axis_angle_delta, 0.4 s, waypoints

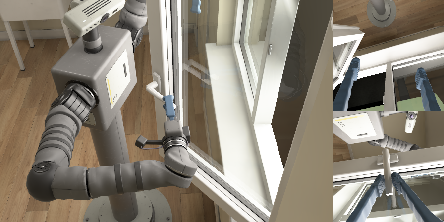R 387 -204 1318, -43 90 -1, -2 0 100, 16. L 385 159 1467, 0 0 -100, 9 100 0, 124. Camera 689 -960 2102, -27 65 -71, 94 34 -4

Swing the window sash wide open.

right position: -3.4 -16.2 0.9; rotation: 0.21 0.08 -0.98 14.4; gripper: 0.0
left position: -0.1 0.0 0.0; rotation: 0.93 -0.36 -0.05 0.1
